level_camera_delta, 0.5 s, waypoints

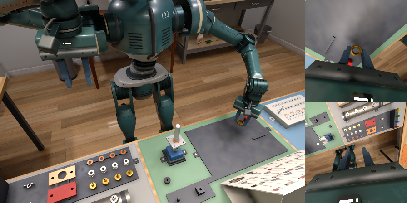R -181 271 370, -5 100 -1, -96 -5 -28, 36. L 420 673 591, 0 100 0, -73 0 68, 33. Base. Camera 1539, 0 68 74, 100 0 0

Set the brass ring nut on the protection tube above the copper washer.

R500500500 L351407441501458501467 B500500500
